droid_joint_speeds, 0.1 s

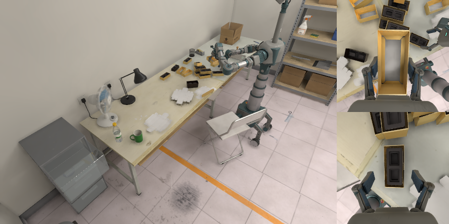R joints 61 10 -75 86 -127 72 26, 510 104 840, 22 35 -91, 71 -69 -9, 90. L joints 67 67 -49 114 -99 87 16, 501 323 1049, 37 -18 -91, -43 -90 0, 65. Torso joints 365. Base. Camera -630 2175 2148, 53 -52 -66, -72 -69 -3

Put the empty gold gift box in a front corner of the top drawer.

[0.05, -0.05, -0.13, 0.06, -0.22, 0.10, 0.12, 0.06, 0.00, 0.00, 0.00, 0.00, 0.00, 0.00, 0.00, 0.33, 0.000, 0.000, 0.000, 0.00]
